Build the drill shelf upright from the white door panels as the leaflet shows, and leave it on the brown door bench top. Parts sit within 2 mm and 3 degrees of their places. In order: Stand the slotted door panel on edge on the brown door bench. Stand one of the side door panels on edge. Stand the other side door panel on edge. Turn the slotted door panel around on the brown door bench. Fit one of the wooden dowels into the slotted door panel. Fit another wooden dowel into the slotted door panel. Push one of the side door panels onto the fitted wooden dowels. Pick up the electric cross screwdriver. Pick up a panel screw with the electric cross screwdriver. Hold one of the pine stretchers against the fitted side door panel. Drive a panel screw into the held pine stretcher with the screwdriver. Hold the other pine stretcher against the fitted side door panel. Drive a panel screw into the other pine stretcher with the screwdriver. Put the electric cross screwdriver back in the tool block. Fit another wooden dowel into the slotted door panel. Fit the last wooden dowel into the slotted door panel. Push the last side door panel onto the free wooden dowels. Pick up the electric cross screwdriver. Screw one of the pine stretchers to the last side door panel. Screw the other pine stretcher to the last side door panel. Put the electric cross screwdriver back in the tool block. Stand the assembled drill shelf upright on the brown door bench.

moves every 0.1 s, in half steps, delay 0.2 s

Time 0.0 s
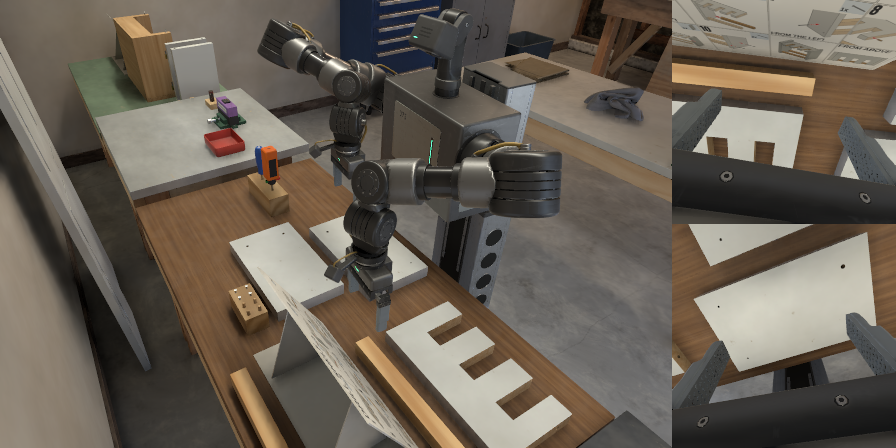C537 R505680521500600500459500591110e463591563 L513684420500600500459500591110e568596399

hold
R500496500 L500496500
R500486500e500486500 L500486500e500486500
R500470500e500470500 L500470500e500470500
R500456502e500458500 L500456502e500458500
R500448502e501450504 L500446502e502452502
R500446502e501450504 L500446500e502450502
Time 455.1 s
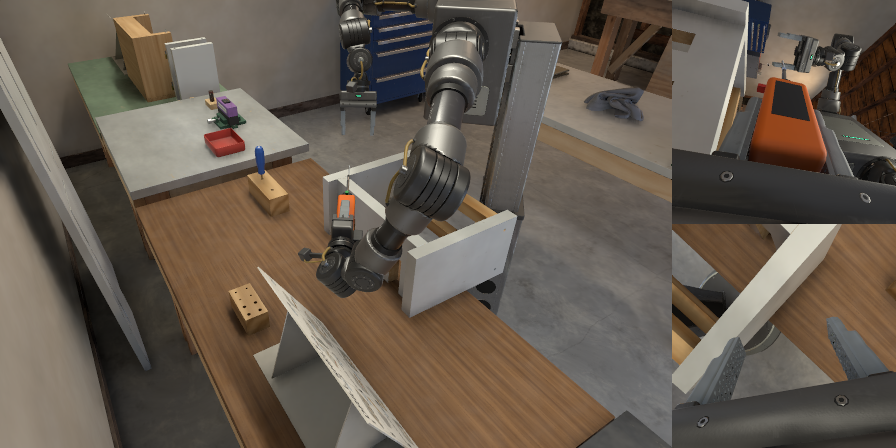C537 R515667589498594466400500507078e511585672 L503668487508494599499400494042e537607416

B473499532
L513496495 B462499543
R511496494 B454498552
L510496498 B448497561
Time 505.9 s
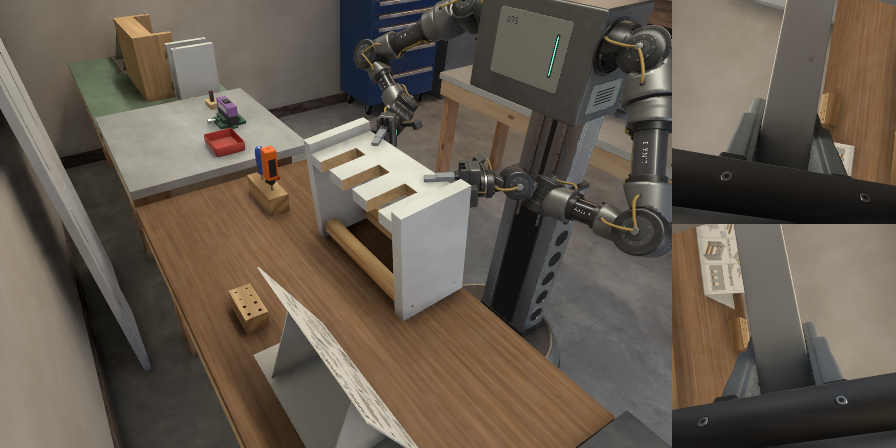C537 R526661548461508408492400495035e530630663 L553661502401508508508600504035e659656446

R516506511493500505500 L517510513495502505500e514508512
R514504510495500505500 L514508512495502505500e512506510
R509502506 L510506508e507504505
R505500505496500501500 L505504505e502502502
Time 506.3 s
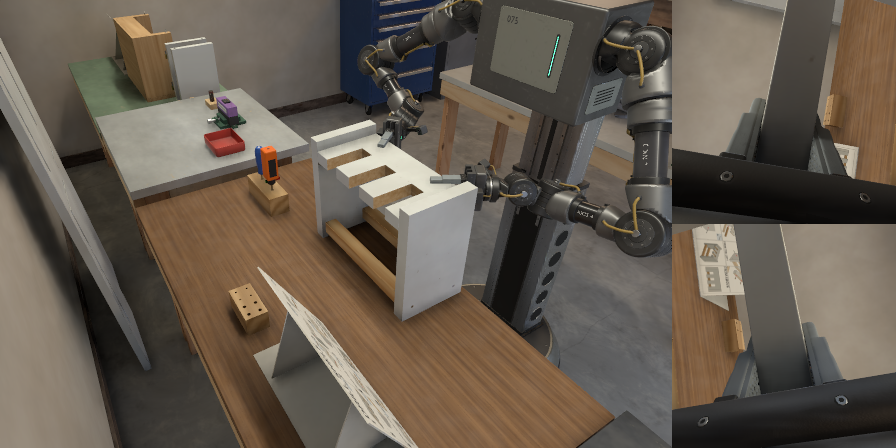C537 R530663551461502408498400499035e534634664 L557663504400502508502600501035e663659449

L503502504498500500500
hold
hold
hold
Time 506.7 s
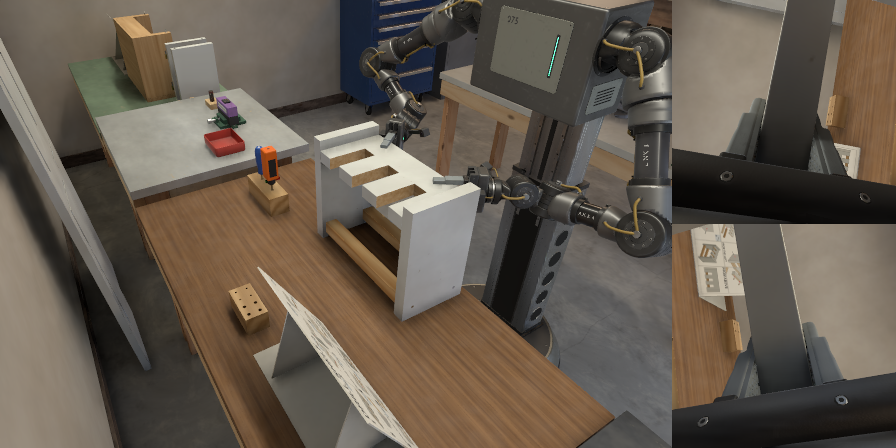C537 R531664552461500408500400500035e535636664 L558664505400500508500600500035e664660450

R500496500498498498507 L499498504500500498507
R502496500
R502502500500498498531 L497502505500500500531
hold
R504504499500500498522 L499504504500500498522
R504500499500500500500
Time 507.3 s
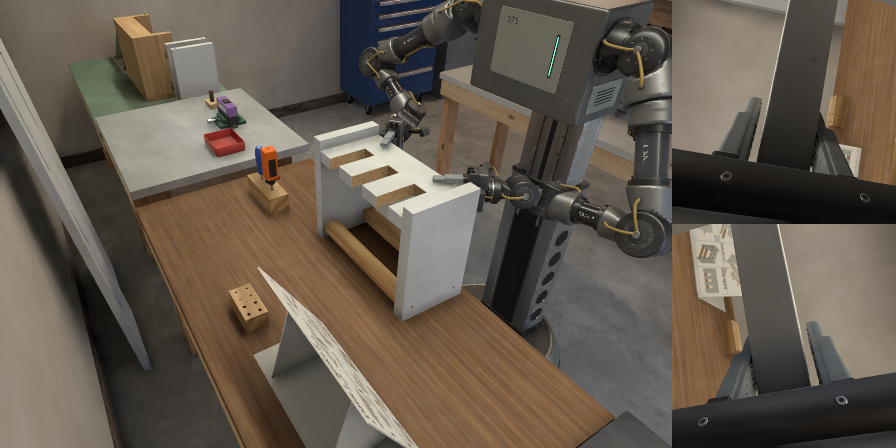C537 R531664551461500408500400500049e535635664 L558664505400499508499600500049e664660450

hold
hold
R500500502 L502500500
R504500509 L508500500
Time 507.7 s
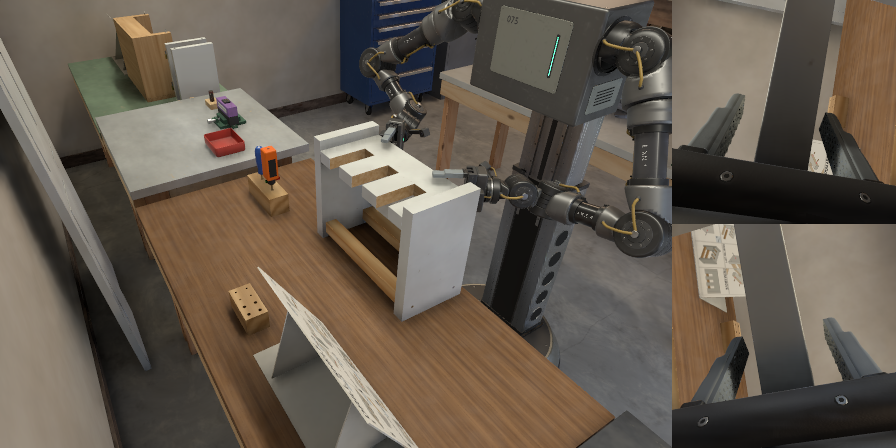C537 R532664551461500408499400500071e535636664 L558664506400500508500600500071e664660450

R507500517 L518500499
R514498532 L534500498
R518498543 L548498497
R525498556 L562498496e547488491
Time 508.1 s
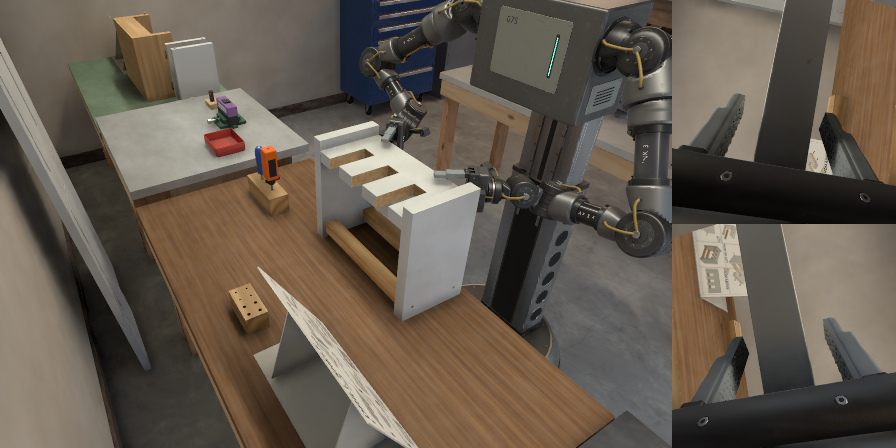C537 R532665553461500408499400500071e535635665 L559664506400500508500600500071e665660450

R526496564 L569496497
R528492570 L575492496
R529488570 L577486496
R529482568 L577482496
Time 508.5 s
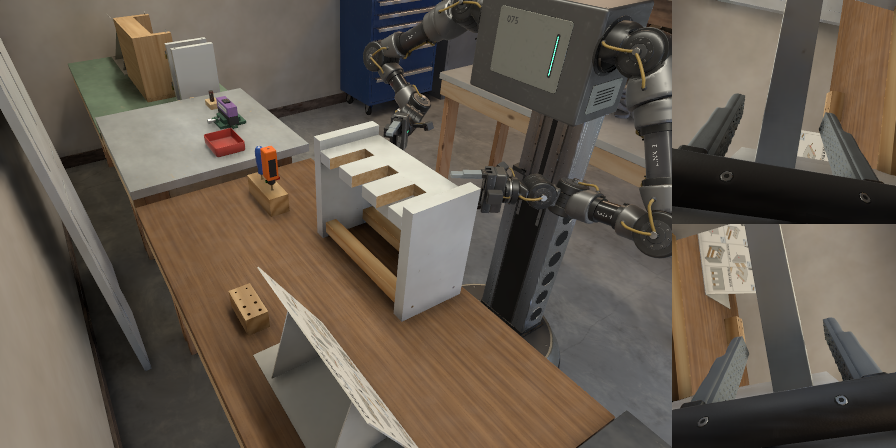C537 R537664564461500408499400500071e539631673 L571664505400500508500600500071e674658448

R526478562 L568480495
R519482549 L550482497
R512488532 L534488498
R505494515 L516494499
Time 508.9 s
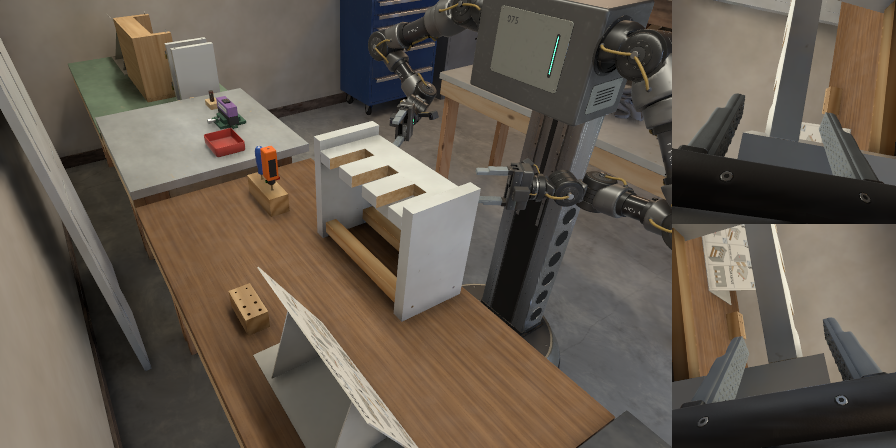C537 R543661577461500408499400500071e543624683 L586661503400501508501600500071e688654446

hold
hold
hold
hold
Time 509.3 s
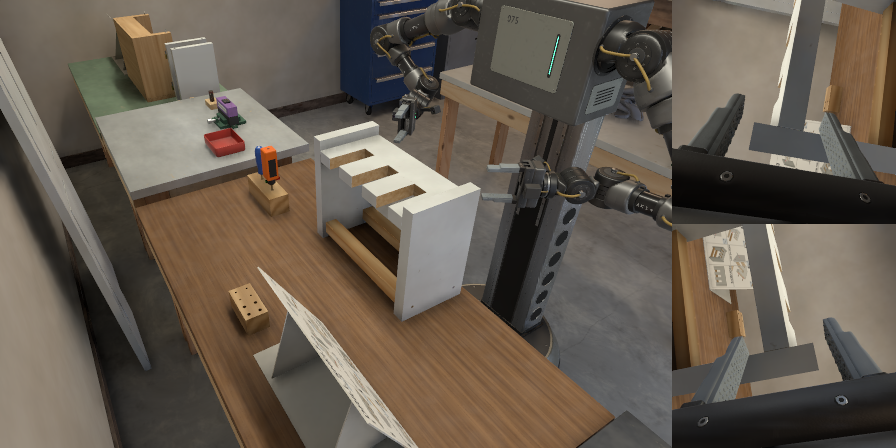C537 R544659582461500408499400500071e545621685 L590659503400500508500600500071e692652446

hold
hold
hold
hold
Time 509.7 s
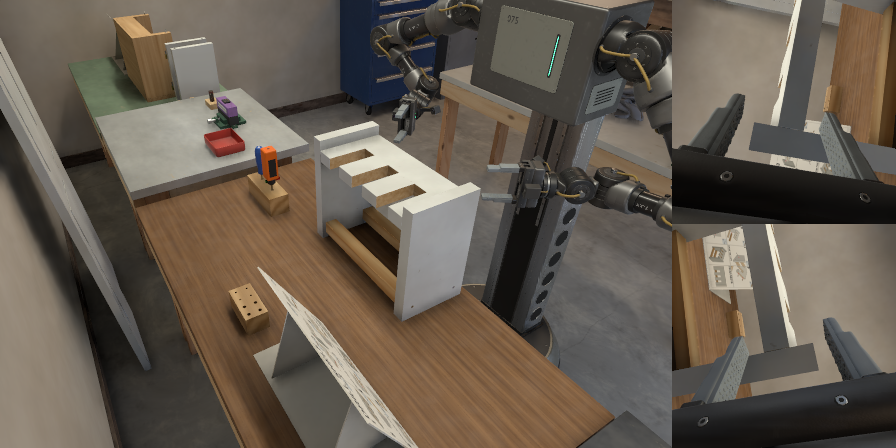C537 R544659581461500408499400500071e545621685 L590659503400500508500600500071e692652446

hold
hold
hold
hold
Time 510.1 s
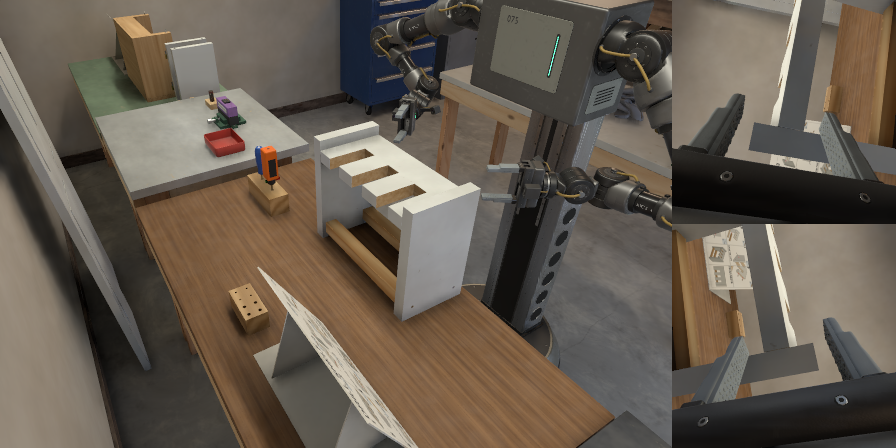C537 R544659581461500408499400500071e545621685 L590659503400500508500600500071e691652446

done
